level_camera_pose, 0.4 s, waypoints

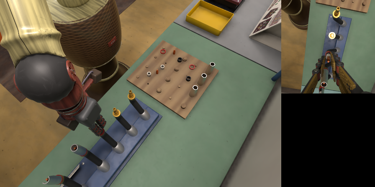R -160 510 147, -1 100 0, 91 1 -42, 18. Camera 711, -4 90 44, 100 5 0
R460628287499600500591501458018

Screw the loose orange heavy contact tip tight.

R460628287500600500589500546018
